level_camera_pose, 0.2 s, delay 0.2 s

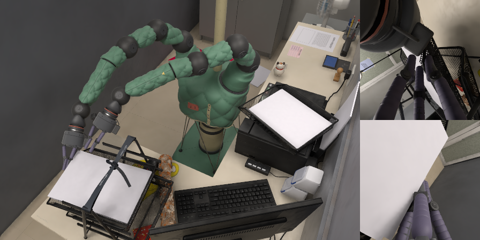R -498 1037 682, -20 50 -84, -20 -86 -47, 2. L -400 987 743, -52 54 -66, 22 84 51, 18. Camera 1948, -3 75 67, 100 4 0
R376759420480550416480414453002 L400747436448554434522584551018

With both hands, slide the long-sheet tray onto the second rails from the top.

R387759416480550416480414453000 L411748432448555434521583552000
